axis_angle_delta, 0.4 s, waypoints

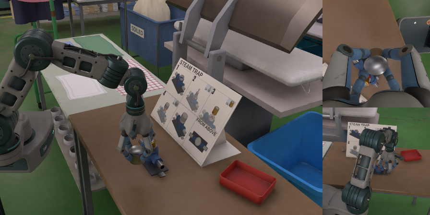R 514 -106 118, 0 0 -100, -67 74 0, 47, tips 0 -32 156, 32 0 157, 0 34 157, -34 0 157. Base. Camera 566 -1010 799, 3 87 -49, 100 -2 2

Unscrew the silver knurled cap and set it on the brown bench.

position: -0.5 -1.0 -7.5; rotation: 0.01 0.01 -1.00 16.7; gripper: 3.2; thumb: 0.0 2.5 -1.2; index: -3.6 0.0 -2.0; middle: 0.0 -3.8 -2.1; ring: 3.6 0.0 -1.9
base: 0.0 0.0 0.0
